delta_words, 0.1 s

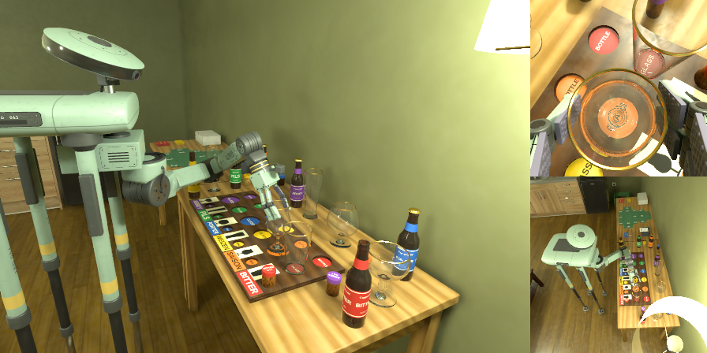R 60 435 917, 44 85 -30, -56 0 -83, 71. Base. Camera 602, 1 33 95, 100 -2 0

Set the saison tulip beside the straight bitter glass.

R up 1 close 12
